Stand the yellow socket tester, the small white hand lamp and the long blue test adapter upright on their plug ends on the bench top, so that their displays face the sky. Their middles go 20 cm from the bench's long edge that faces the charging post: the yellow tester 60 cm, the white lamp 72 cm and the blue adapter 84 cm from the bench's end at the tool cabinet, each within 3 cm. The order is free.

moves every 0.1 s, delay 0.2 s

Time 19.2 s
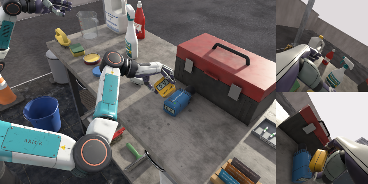C541 R525636415556581484579454540056t515510623i521582623m504582623r488582619l472576608e469627330 L418595502593537495494502400093t515510622i521397619m504395623r487394619l472398598e325645465

R492513524484491504500
R492514522484491504500
R493515520484490504500
R494516517484491505500
R495515514485492505500
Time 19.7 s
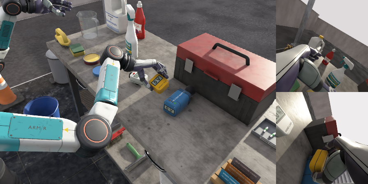C541 R520643428555578469571475566056t515511623i521582623m504582623r488582619l472576608e469625344 L418595502593537495494502400093t515510622i521397619m504395623r487394619l472398598e325645465

R496516511486493505500
R497516509488494504500
R497518507491495504500
R498520505493497503500
R499518502e497501506
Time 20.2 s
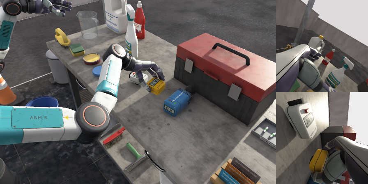C541 R518653434554572456562501578056t515511623i521582623m504582623r488582619l472576608e466622354 L418595502593537495494502400093t515510622i521397619m504395623r487394619l472398598e325645465

R499513501
R500505500
hold
R500501499
hold
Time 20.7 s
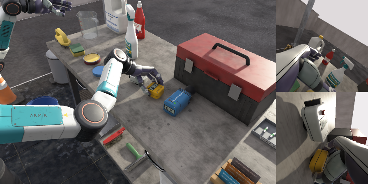C541 R518659435553571454561505579056t514511623i521582623m503582623r488582619l472576608e465623357 L418595502593537495494502400093t515510622i521397619m504395623r487394619l472398598e325645465

R500501499499500501500t501519496i500489499m501492499r500497500
Rt500506499i500496500m500497500r500499500
R499500500t500499500i500501500m500501500r500501500
R499500499500500500500l500501500
R500500499t499499500m500501500r500501500l500502500
Ri500501500m500501500r500501500
